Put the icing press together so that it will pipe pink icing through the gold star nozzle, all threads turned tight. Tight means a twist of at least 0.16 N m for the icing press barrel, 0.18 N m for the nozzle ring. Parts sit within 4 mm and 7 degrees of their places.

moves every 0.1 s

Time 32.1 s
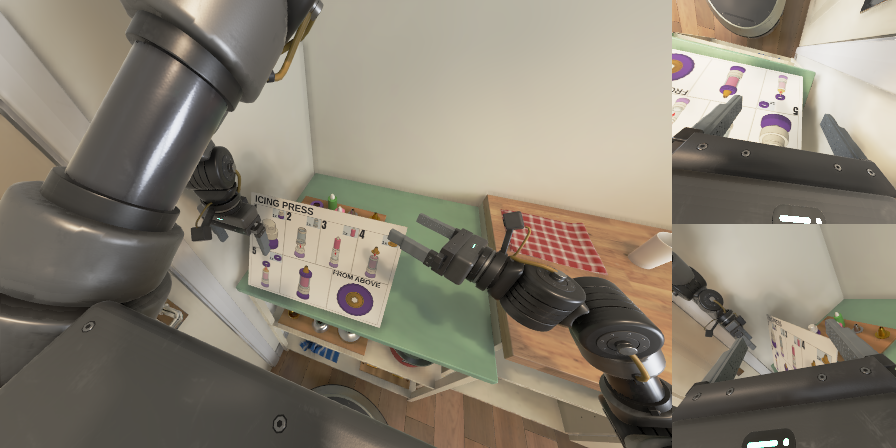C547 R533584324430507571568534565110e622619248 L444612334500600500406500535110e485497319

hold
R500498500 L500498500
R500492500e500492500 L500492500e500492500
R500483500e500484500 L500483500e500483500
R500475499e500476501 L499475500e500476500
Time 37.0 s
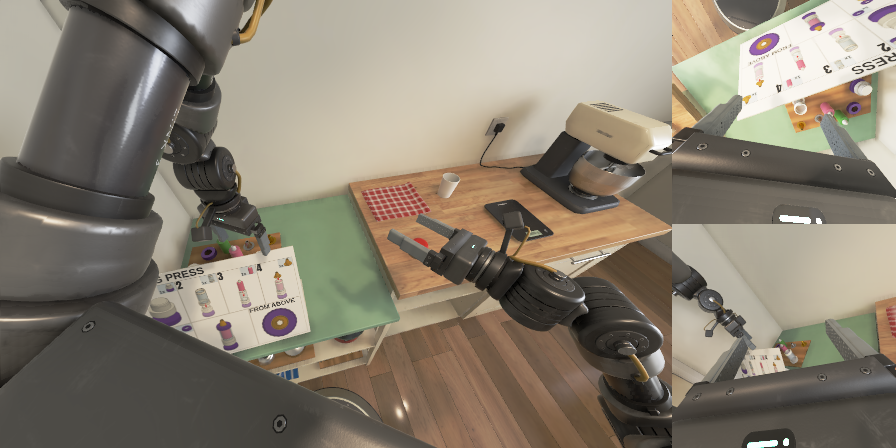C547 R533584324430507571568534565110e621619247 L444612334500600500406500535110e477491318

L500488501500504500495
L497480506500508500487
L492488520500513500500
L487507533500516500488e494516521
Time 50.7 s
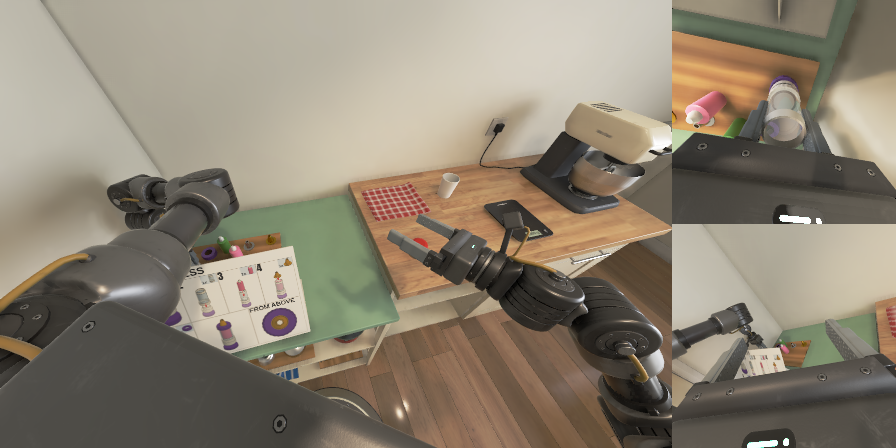C547 R533584325430507571568534565110e621619248 L373667357500600500401500484044e429584348

hold
hold
L499502501500488500510
L499502501500468500500
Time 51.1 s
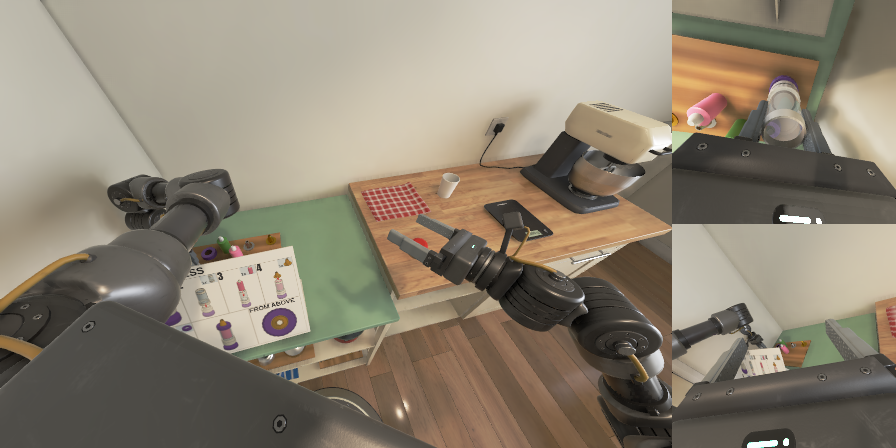C547 R533584325430507571568534565110e621619248 L373667357500600500402500482044e429584348

L499501501500451500500
L500499500500444500500
L500498499500443500500
L500498499500443500500
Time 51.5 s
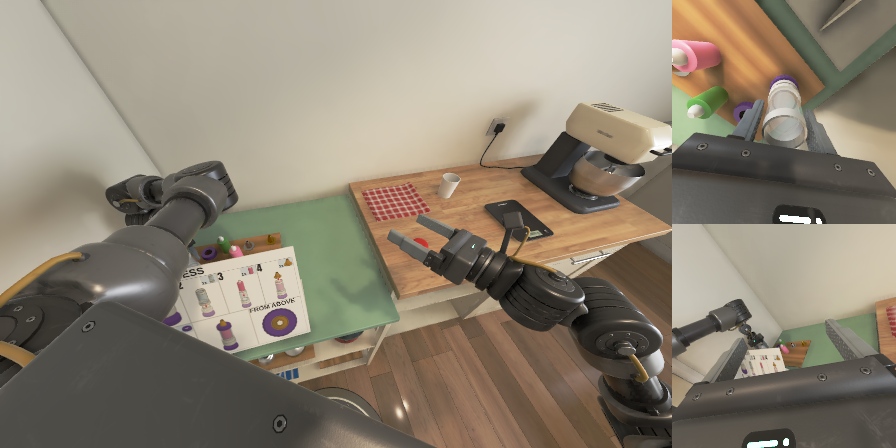C547 R533584324430507571568534565110e621619247 L373667357500600500436500423054e429579349

L500499499500443500500
L500500500500443500500
L500500500500443500500
L500500501500443500500
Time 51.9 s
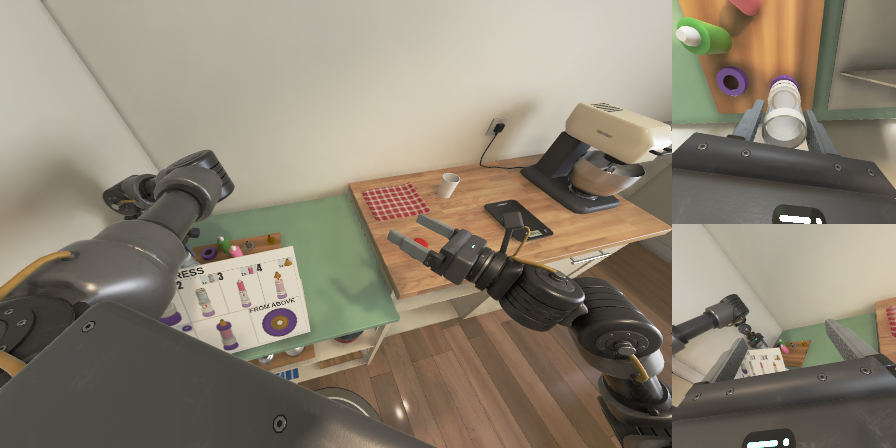C547 R533584324430507571568534565110e621619247 L373667357500600500506500400054e428574350

L500500500500443500500
L500500500500443500500
L500499500500443500500
L500499500500443500500
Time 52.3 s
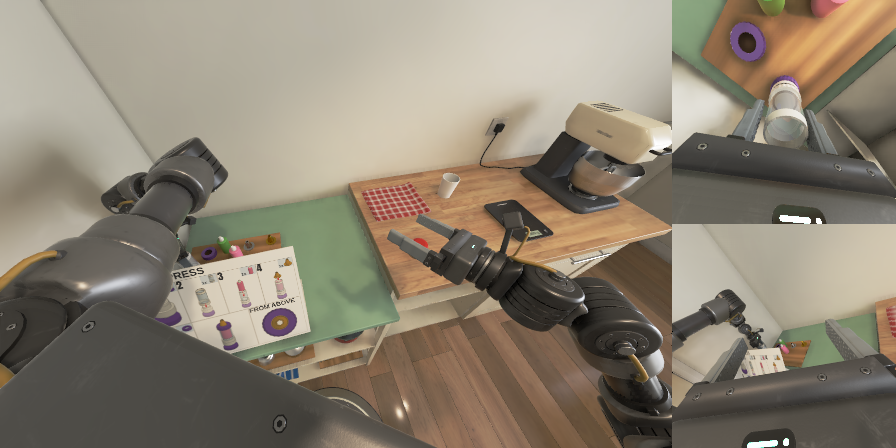C547 R533584325430507571568534565110e621619247 L373667357500600500574500433054e425568351

L500500500500444500500
L500500499499444500500
L500500500499443500500
L500499500500443500500
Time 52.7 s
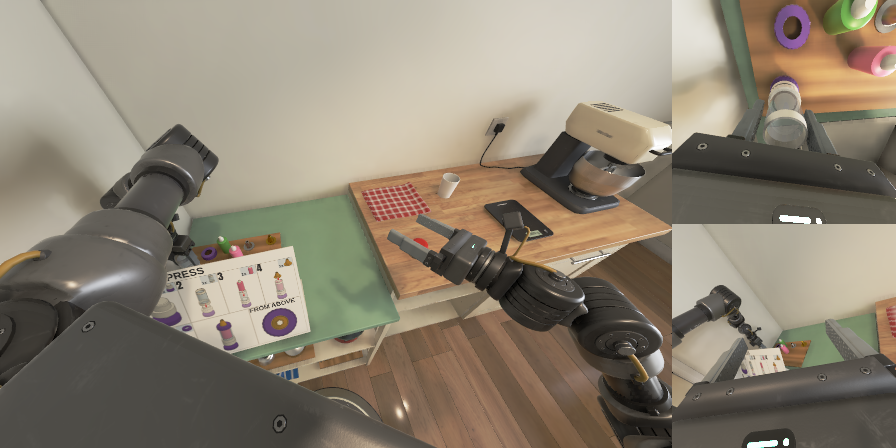C547 R533584324430507571568534565110e621619247 L373667357501600500600499501054e422562351

L500500500500443501500
L500500500500443501500
L501500500500466500480
L500499499500505500500
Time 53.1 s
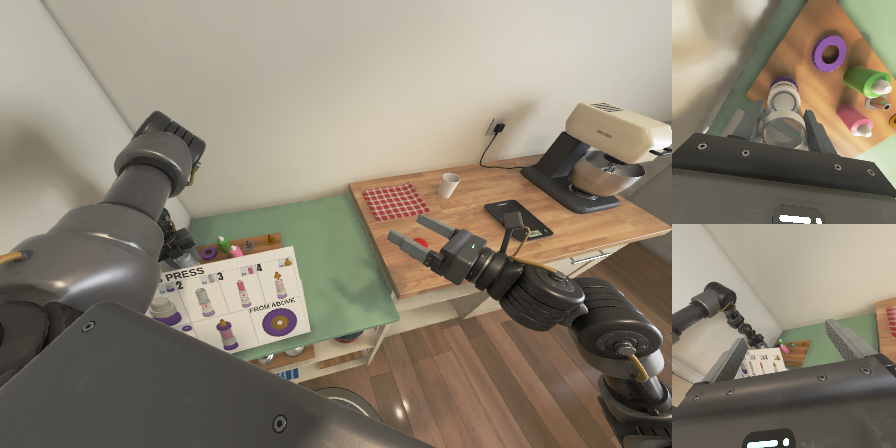C547 R533584325430507571568534565110e621619247 L373667357500600500577500564054e419557351

L500500500500539500500
L500500500500553500500
L500500500500555500500
L500501500500555500500
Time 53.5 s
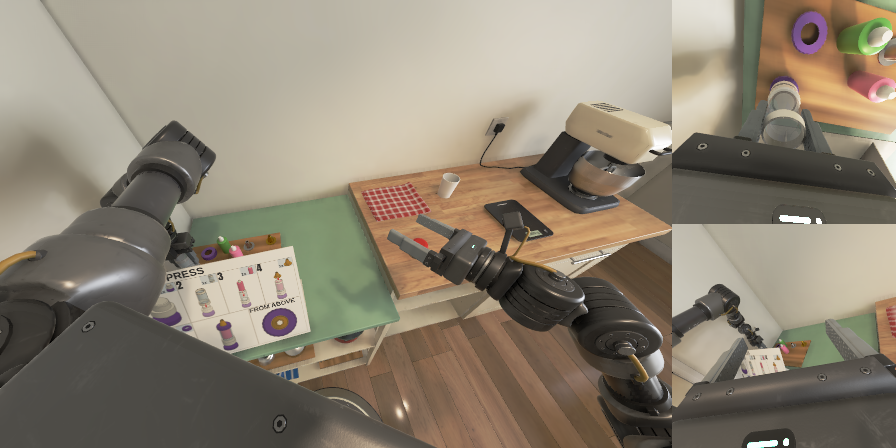C547 R533584324430507571568534565110e621619247 L373667356500600500599500511045e423562351

L500502500500555500500
L500503500500555500500
L500504501500555500500
L500504501500556500500
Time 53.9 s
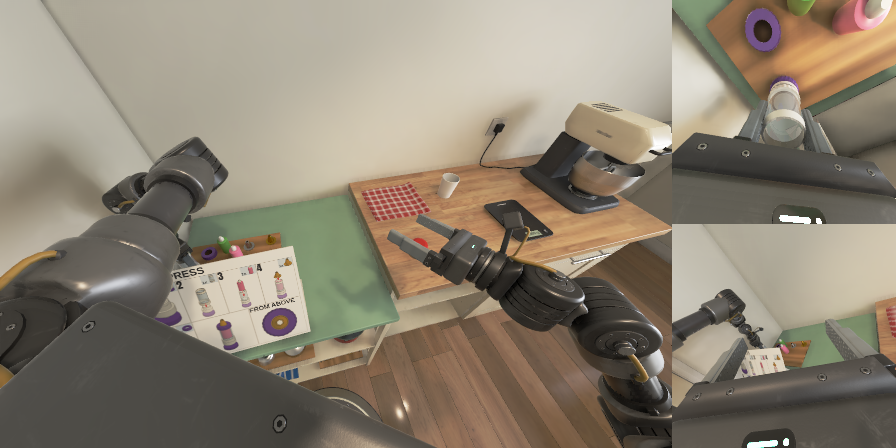C547 R533584325430507571568534565110e621619248 L373667357500600500581500442045e426570351

L500503501500556500500
L500503501500555500500
L499503501500555500500
L499504501500554500500
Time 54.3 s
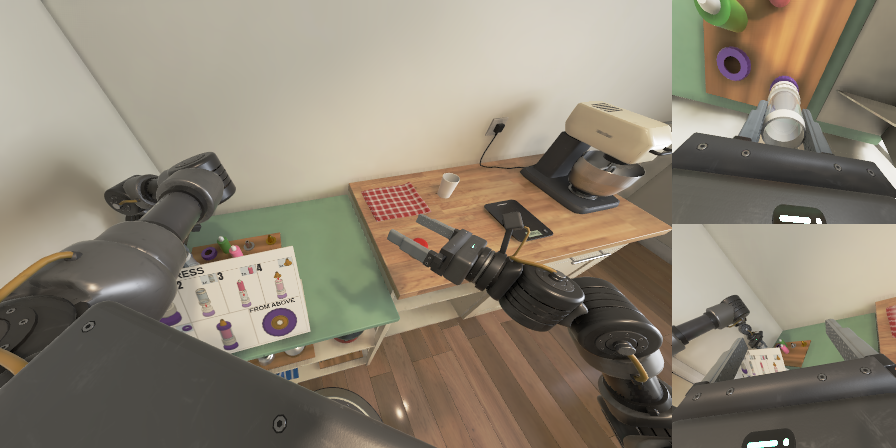C547 R533584325430507571568534565110e621619248 L373667357500600500520500402045e428577350

L499504501500555500500
L499503501500555500500
L499503501500555500500
L499503501500554500500
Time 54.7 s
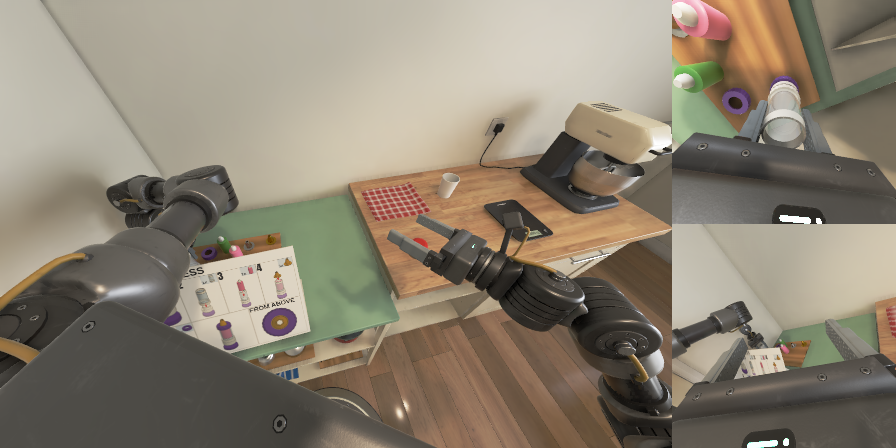C547 R533584325430507571568534565110e621619248 L373667357500600500449500414045e429583349

L500504501500555500500
L500503501501555500500
L500503501501555500500
L500503502500545500500
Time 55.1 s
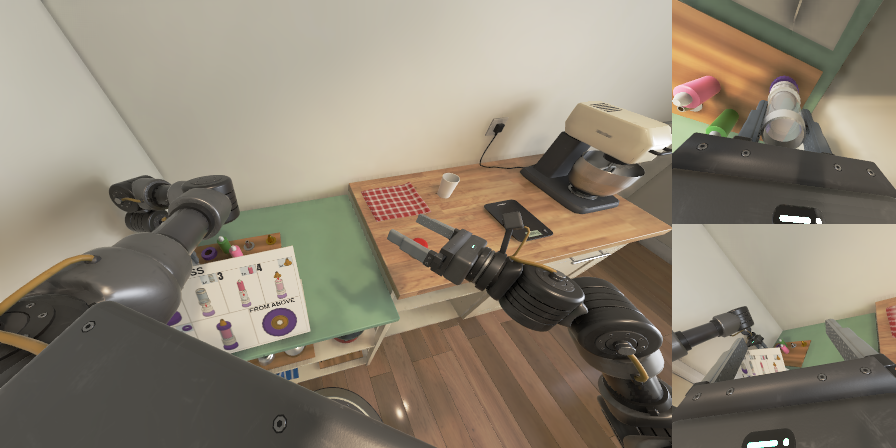C547 R533584325430507571568534565110e621619248 L373668357500600500405500469045e429587347

L500503502500525500500
hold
L501503501501501500500
hold
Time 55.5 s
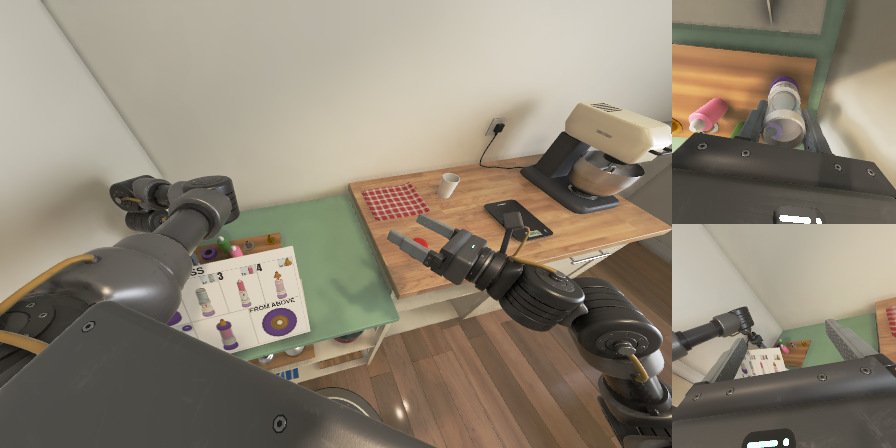C547 R533584325430507571568534565110e621619248 L373668357500600500400500492045e430587347

hold
L500503502500496500510
L500503501500479500500
L500502501501460500500
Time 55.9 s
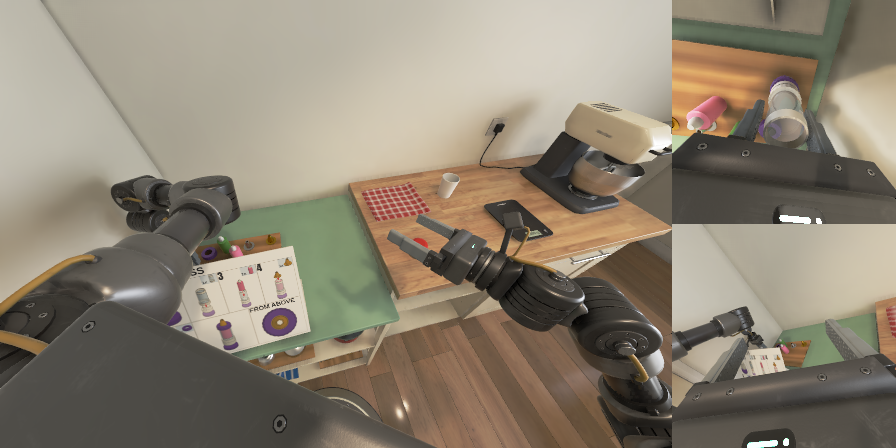C547 R533584325430507571568534565110e621619248 L373668357500600499401500483055e430587347

L500499500501448500500
L500498500500445500500
L500497500500445500500
L500498500500445500500
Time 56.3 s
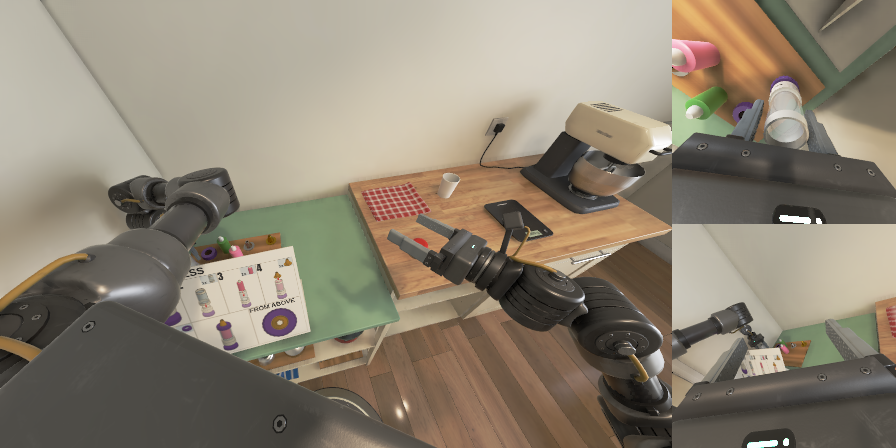C547 R533584325430507571568534565110e621619248 L373668357500600500436500423055e430583349

L500499500500445500500
L500500500500446500500
L500500500500446500500
L500499499500445500500
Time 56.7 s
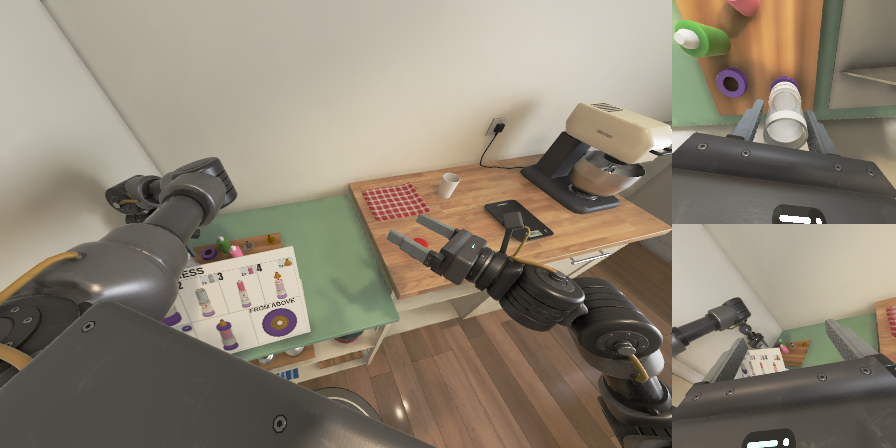C547 R533584324430507571568534565110e621619247 L373668357500600500504500400055e429578350

L500499499500445500500
L500499500500445500500
L500500500500445500500
L500500500500446500500
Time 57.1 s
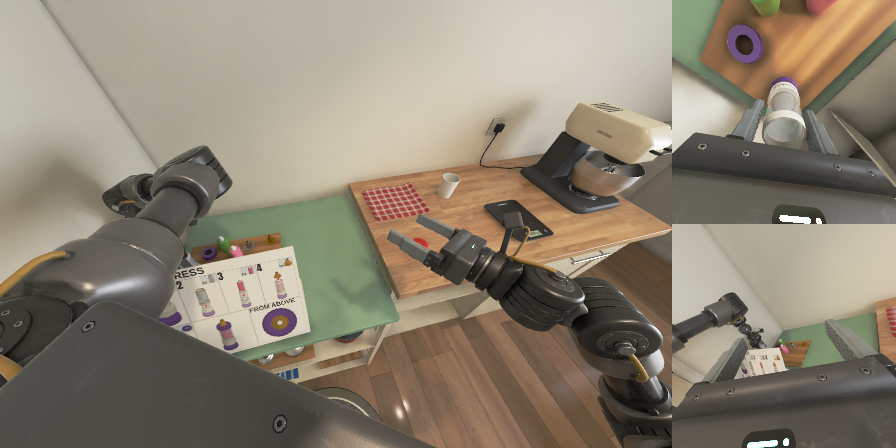C547 R533584325430507571568534565110e621619247 L373667357500600500570500429055e427572351

L500500500500446500500
L500500500500446500500
L500500500500445500500
L500499500500446501500
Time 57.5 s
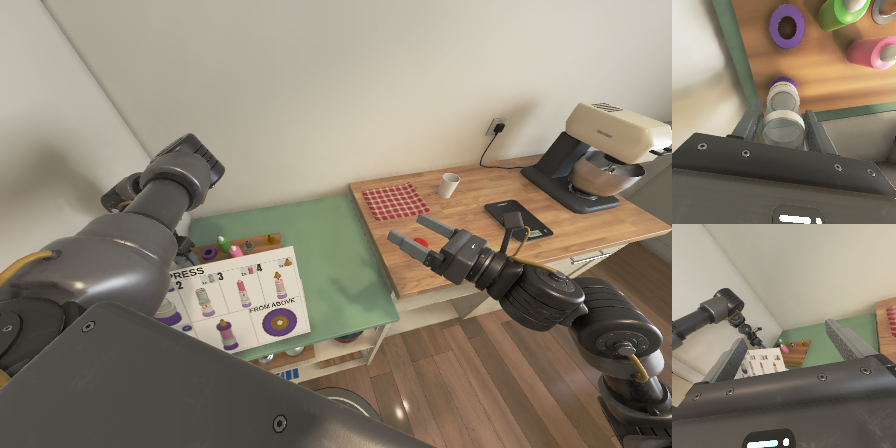C547 R533584325430507571568534565110e621619247 L373668357500600500600500493055e424566351

L500499500499446501500
L501500500499446500500
L501500500500452500479
L500500500500486500500
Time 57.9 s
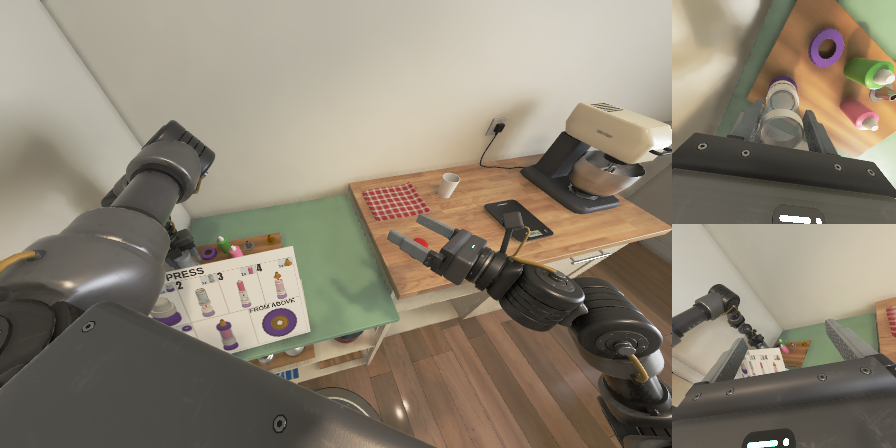C547 R533584324430507571568534565110e621619247 L373668357500600500580500560055e421561351

L500500500500524500500
L500500500500549500500
L501501500500555500500
L500502500500556500500
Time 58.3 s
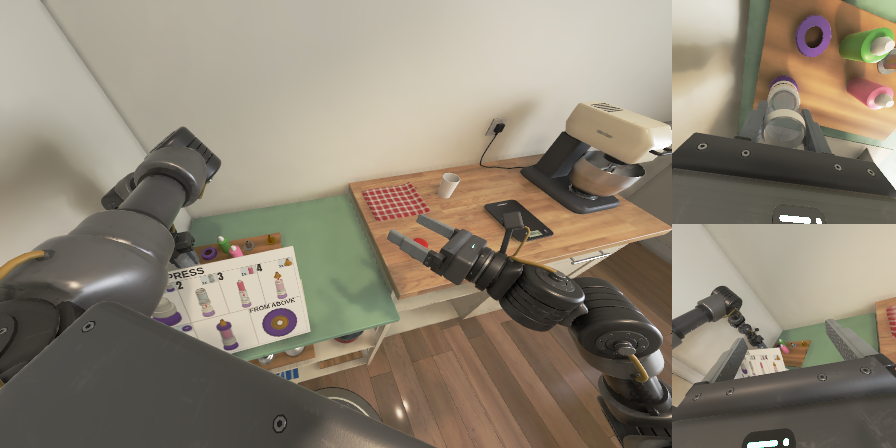C547 R533584324430507571568534565110e621619247 L373667357500600500598500518045e424565351

L500502499500555500500
L500503498500555500500
L499503499500555500500
L499503499499556501500
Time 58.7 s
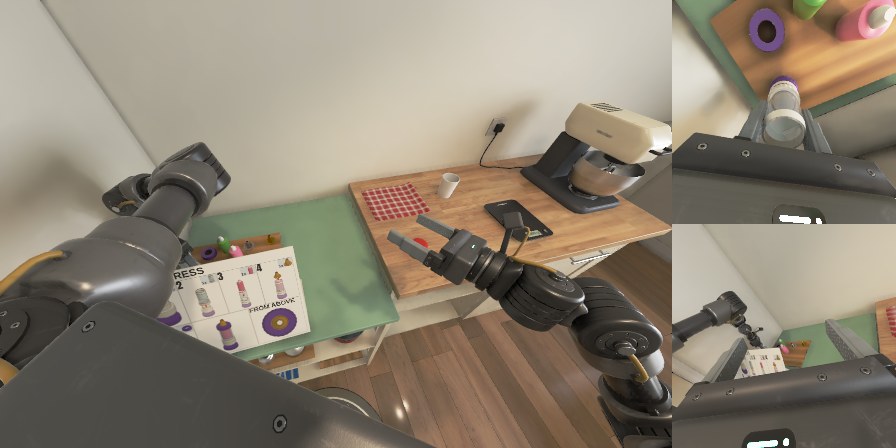C547 R533584325430507571568534565110e621619248 L373668357500600501585500447045e427572351

L499503499499556501500
L499503499500555501500
L499503499500556500500
L499503499499556500500
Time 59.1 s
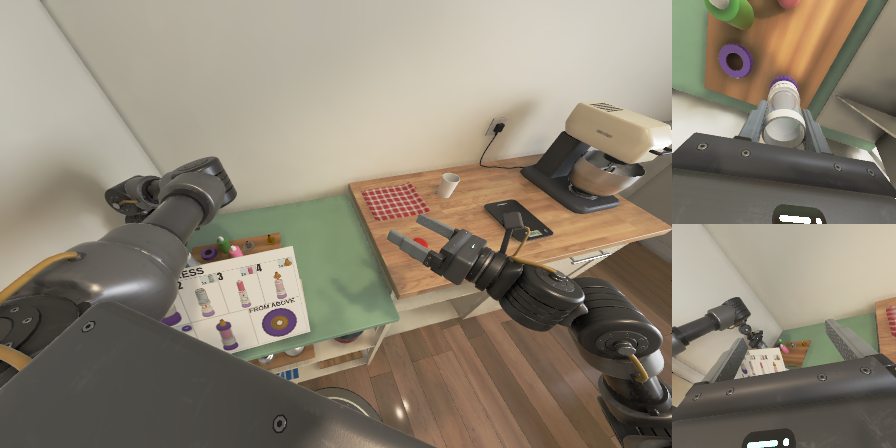C547 R533584325430507571568534565110e621619247 L373668357500600501527500404045e428579350

L499504499499556501500
L499503499500555501500
L499503499500555500500
L499503500500555500500
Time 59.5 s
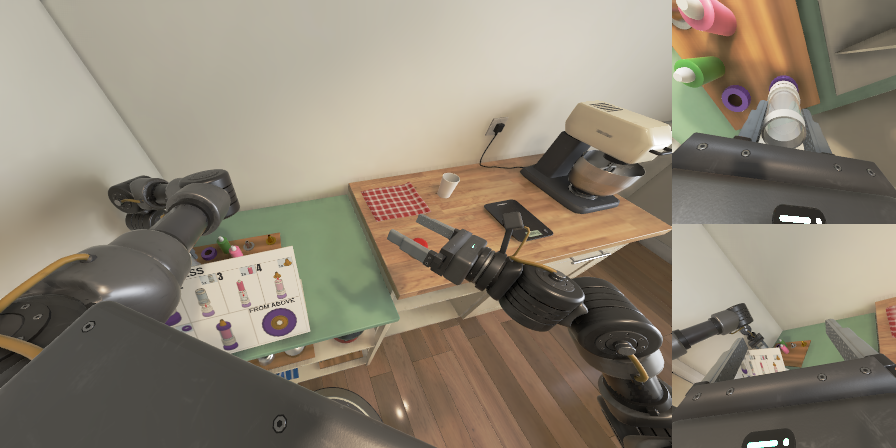C547 R533584325430507571568534565110e621619247 L373668357500600500455501411045e429585348

L499503500499555500500
L499504500500555501500
L499503500500556501500
L499503500500552500500
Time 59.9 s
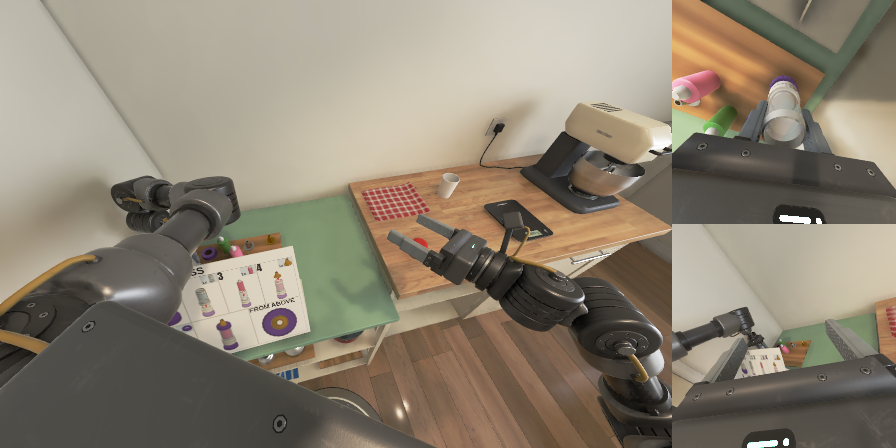C547 R533584325430507571568534565110e621619248 L373668357500600500407500463045e430588347

L498503500499535500500
L499503500500515500500
L499503499
hold
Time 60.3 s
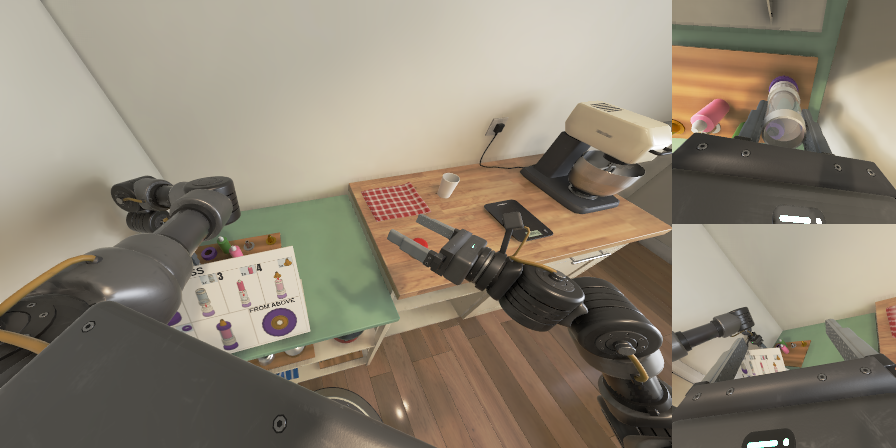C547 R533584325430507571568534565110e621619248 L373668357500600500400500494045e430588347

hold
L499503500499489500510
L499502500500470500500
L499502500500453500500
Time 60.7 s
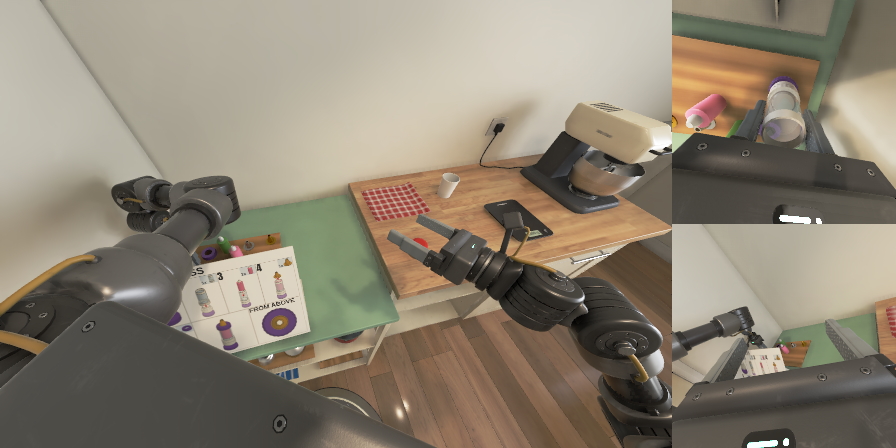C547 R533584325430507571568534565110e621619247 L373668357500600500402500478055e430587347

L499499500500446500500
L500498500500444500500
L500497500500444500500
L500498499500445500500
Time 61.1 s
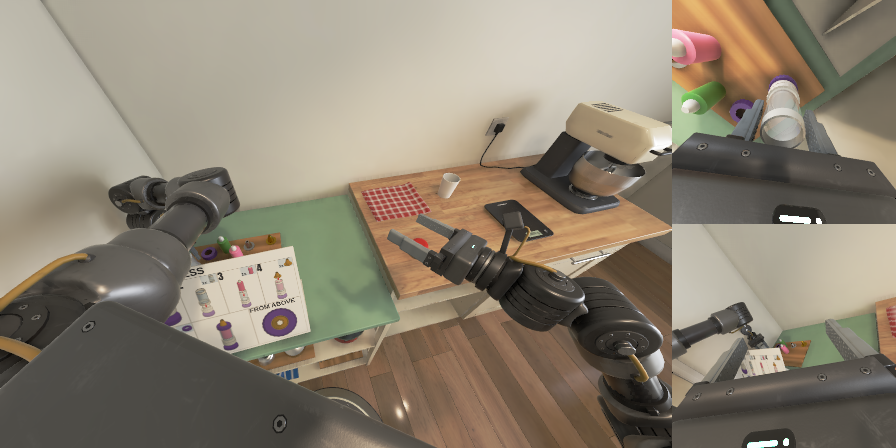C547 R533584325430507571568534565110e621619247 L373668357500600500442500418055e430582349

L500499500500446500500
L500500500500446500500
L500500500500445500500
L500500500500445500500
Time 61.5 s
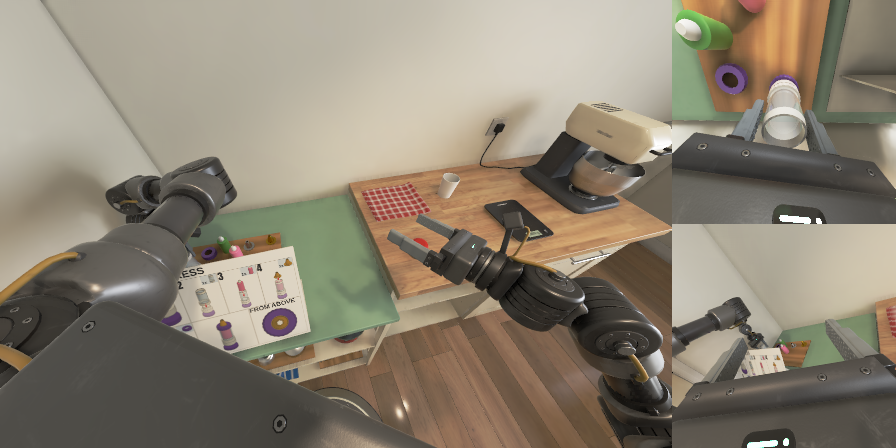C547 R533584324430507571568534565110e621619247 L373668357500600500511500401055e429577350

L500500500500445500500
L500499500500446500500
L500499499500445500500
L500500500500445500500
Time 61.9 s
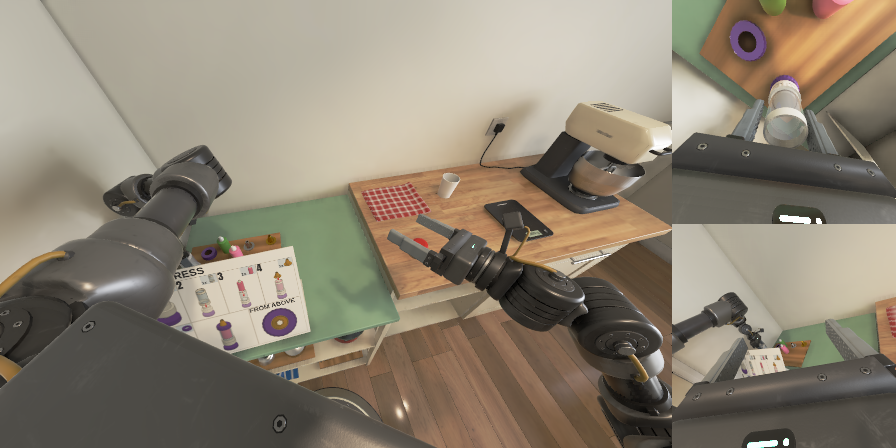C547 R533584325430507571568534565110e621619247 L373668357500600500575500434055e427572351

L500500500500445501500
L500500500500445501500
L500499500500445500500
L500500499500445500500
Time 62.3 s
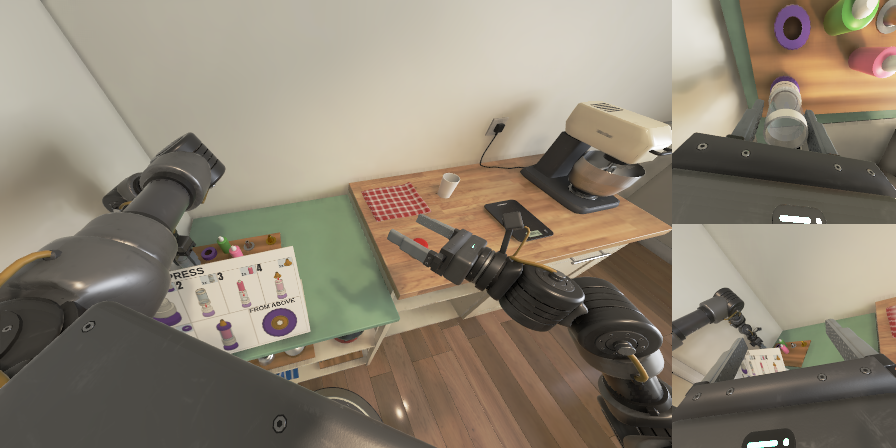C547 R533584324430507571568534565110e621619247 L373668357500600500600500501055e424566351

L500500500500445500500
L500500500500445500500
L500499500500468500479
L500499500500507500500
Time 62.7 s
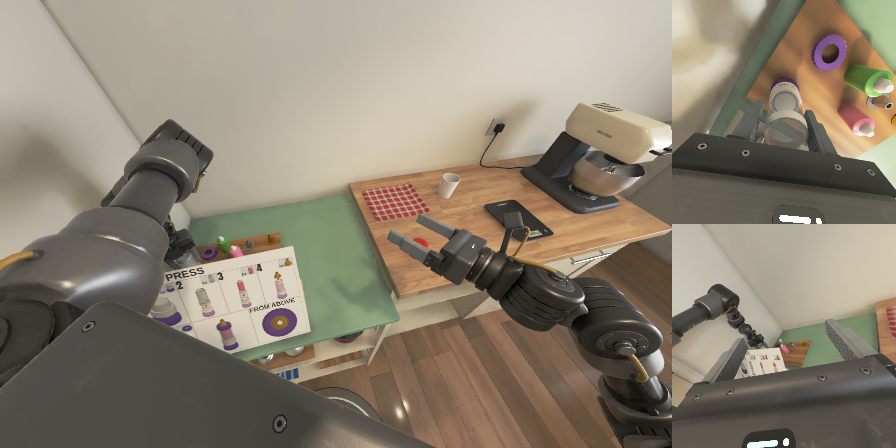C547 R533584325430507571568534565110e621619247 L373668357500600500578500562055e421561351

L501500500500539500500
L500501500500553500500
L500501500500556500500
L499502500500555500500
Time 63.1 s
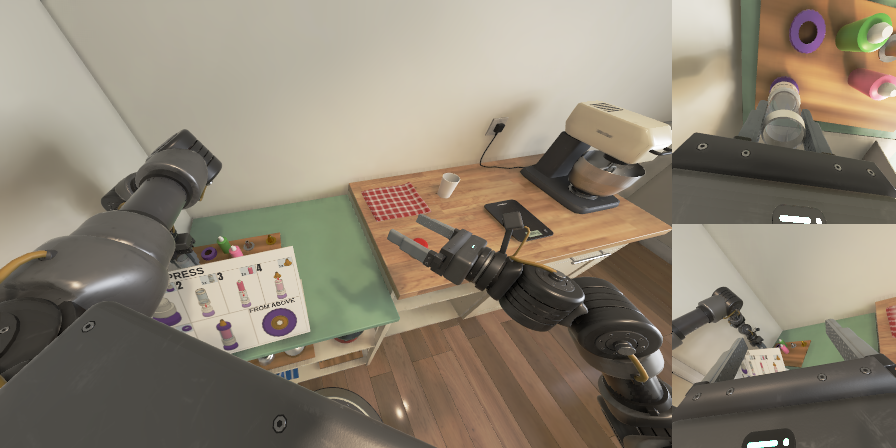C547 R533584325430507571568534565110e621619247 L373668357501600500600499508045e424566351

L499503500500555501500
L499503500501555501500
L499503501501556500500
L499503501500556500500
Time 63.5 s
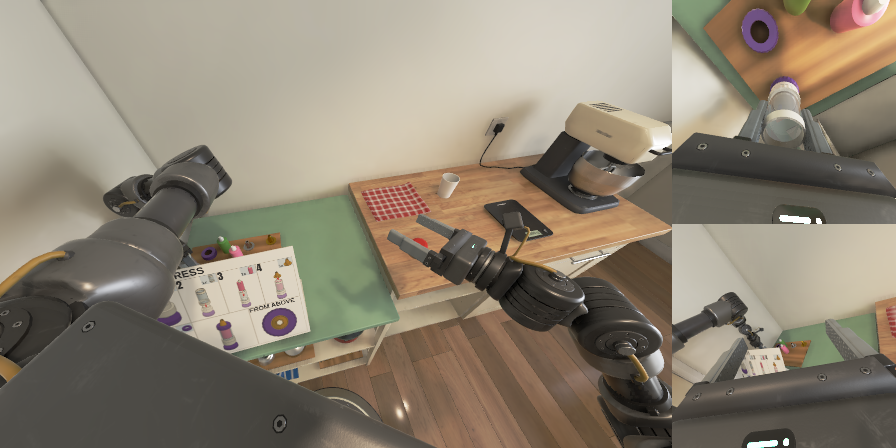C547 R533584325430507571568534565110e621619248 L373668357500600500579500439045e427573351

L499503501500556500500
L499503501500555501500
L499503501501555501500
L499504501501556501500
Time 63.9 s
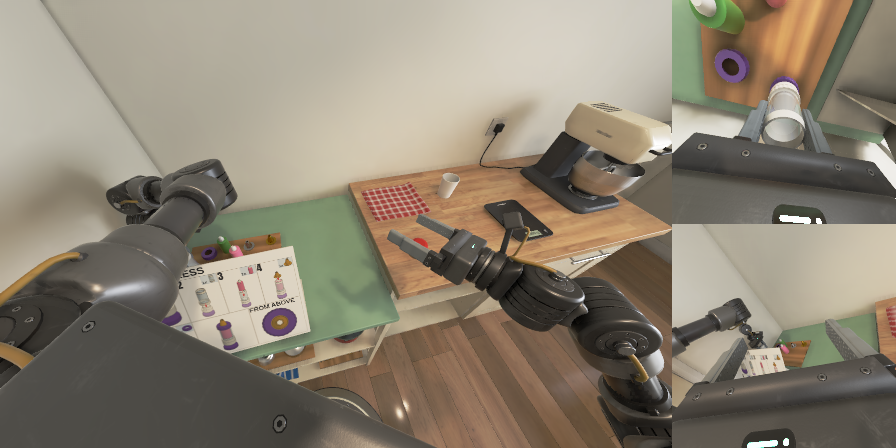C547 R533584325430507571568534565110e621619248 L373668357500600499517499402045e429580350

L499503501501555500500
L499503502500556500500
L499503502500555500500
L500504502500556500500
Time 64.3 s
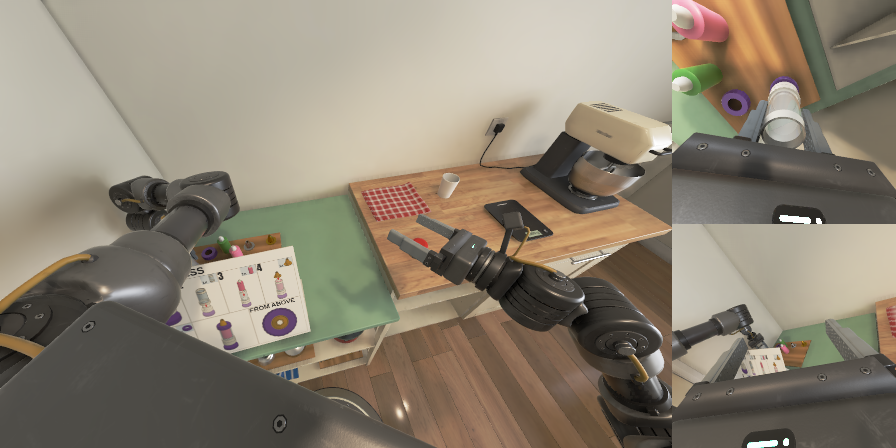C547 R533584325430507571568534565110e621619248 L373668356500600499447499415045e429586348

L501504502501556500500
L501504502501555500500
L501503502500555500500
L501503502500545499500
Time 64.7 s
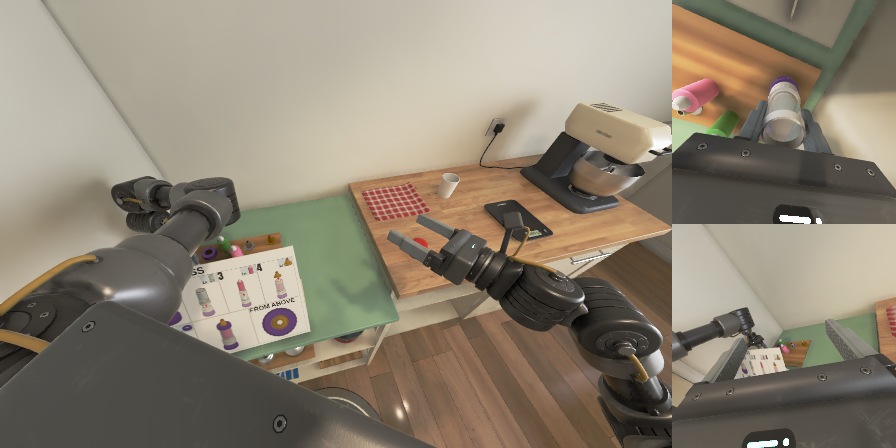C547 R533584325430507571568533565110e621619248 L372668357499600500404499473045e430588347

L501503502500525499500
L501503502501508499500
hold
hold
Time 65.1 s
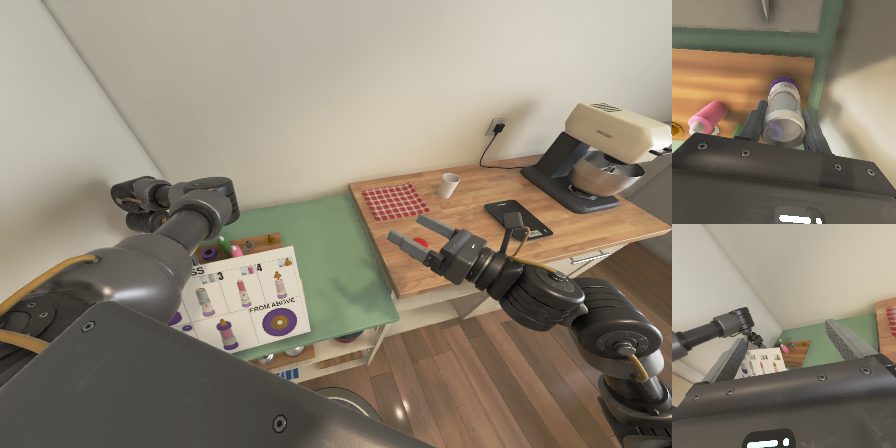C547 R533584325430507571568534565110e621619248 L372668357499600500400499495045e430588347

L502503502500500499510
L502503502500501499509
L502503502501498499500
L501501501501480500500
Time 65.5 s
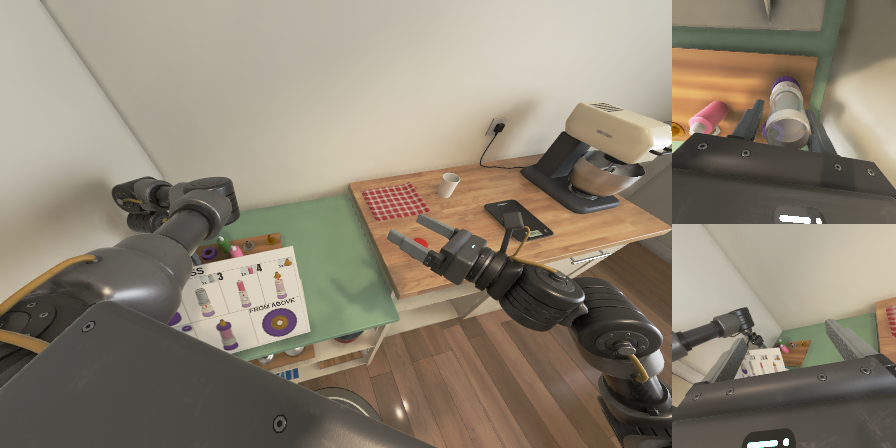C547 R533584324430507571568534565110e621619247 L373669357500600500400500493054e430588346

L500498500500460500500
L500498499500447500500
L500498499500443500500
L500499500500443500500
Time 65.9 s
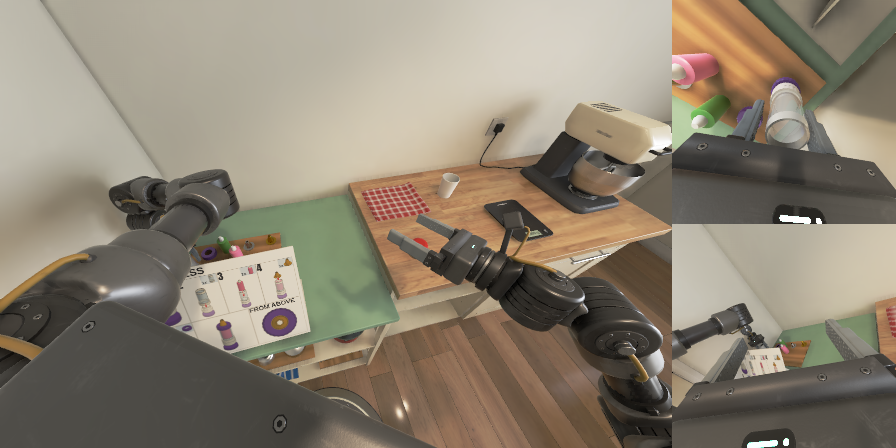C547 R533584325430507571568534565110e621619248 L373668357500600500428500431054e429584348

L500499500500443500500
L500499500500443500500
L500499499500443500500
L500499500500443500500
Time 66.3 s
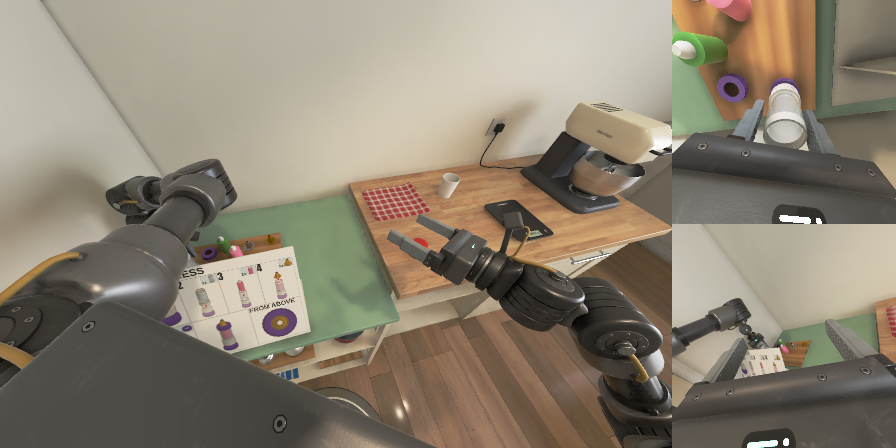C547 R533584324430507571568534565110e621619247 L373668356500600500495500400054e429579349

L500500500500443500500
L500500500500444500500
L500500500499444500500
L500500500499443500500
